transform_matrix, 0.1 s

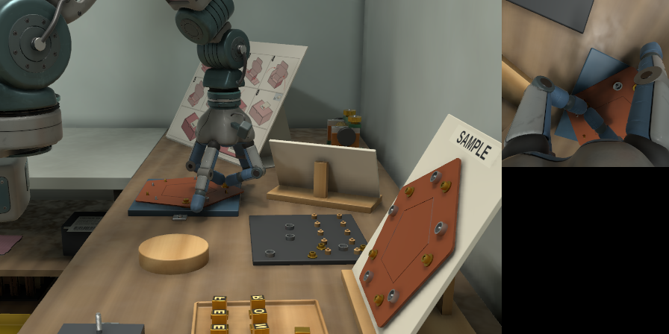R 520 34 21, 0 0 -100, -67 74 0, 1, tips 0 -10 128, 116 0 145, 0 10 127, -116 0 145. Base. Camera 81 -976 358, 42 87 -26, 90 -44 0
matrix: -0.745 -0.667 0.003 0.520 -0.667 0.745 0.001 0.034 -0.003 -0.001 -1.000 0.021; gripper: 0.001; thumb: 0.000 -0.010 0.128; index: 0.116 0.000 0.145; middle: 0.000 0.010 0.127; ring: -0.116 0.000 0.145
base: 0.000 0.000 0.000

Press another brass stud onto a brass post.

matrix: -0.745 -0.667 0.003 0.520 -0.667 0.745 0.001 0.032 -0.003 -0.001 -1.000 0.012; gripper: 0.000; thumb: 0.000 -0.009 0.127; middle: 0.000 0.010 0.126; ring: -0.115 0.000 0.145
